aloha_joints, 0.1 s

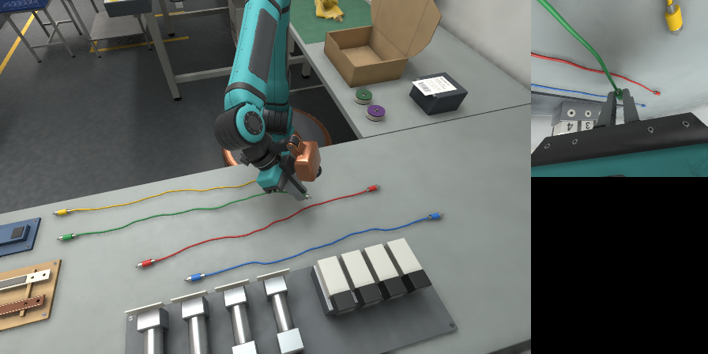R joints 6 -2 111 42 69 -95, 657 81 63, 17 61 -77, -96 27 1, 13. Camera 1035 35 625, -60 -6 -80, -7 100 -3
[0.099, -0.031, 1.937, 0.734, 1.206, -1.655, 0.12]

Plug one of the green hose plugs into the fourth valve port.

[0.066, -0.049, 1.948, 0.730, 1.042, -1.452, 0.00]
